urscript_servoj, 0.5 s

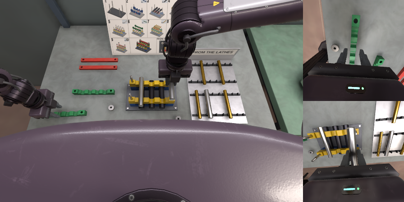R joints 104 27 -113 114 -70 5 -5, 398 -79 164, 0 -1 -100, 1 -100 1, 21. L joints 94 92 -125 112 -61 -11 19, 311 435 50, 0 0 -100, 100 5 0, 38. Torso joints 841. Base. Head 0 68. Camera 112 2 671, 37 0 -93, 0 -100 0
servoj([1.8218, 0.4638, -1.9801, 1.9937, -1.2164, 0.0838, -0.0790]) # right
rq_move(206) # right
servoj([1.6451, 1.6105, -2.1896, 1.9479, -1.0566, -0.1949, 0.3339]) # left
rq_move(168) # left
set_torso([0.841])
set_base([0.000, 0.000, 0.0000])
set_head([-0.0008, 1.1851])

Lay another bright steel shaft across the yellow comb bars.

servoj([1.6681, 0.1812, -2.0166, 1.7355, -1.1307, 0.0232, -0.0405]) # right
rq_move(255) # right
servoj([1.6465, 1.6122, -2.1883, 1.9533, -1.0605, -0.1978, 0.3376]) # left
set_base([0.000, 0.000, -0.0002])
